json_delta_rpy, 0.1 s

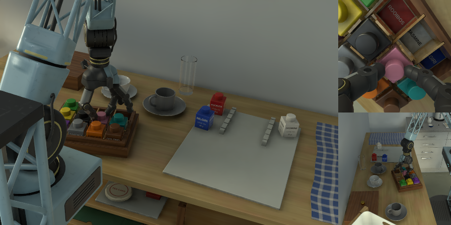R 538 108 94, 1 0 -100, 89 -46 1, 27, tips 0 -26 175, 30 97 176, 0 24 178, -30 95 176. Base. Camera -494 -529 849, 79 31 -53, 40 -91 7

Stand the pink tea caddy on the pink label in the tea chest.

{"arm": {"position": {"x": -0.1, "y": -0.8, "z": 1.6}, "grip": 0.20, "thumb": {"thumb_x": 0.0, "thumb_y": -1.2, "thumb_z": -0.1}}}
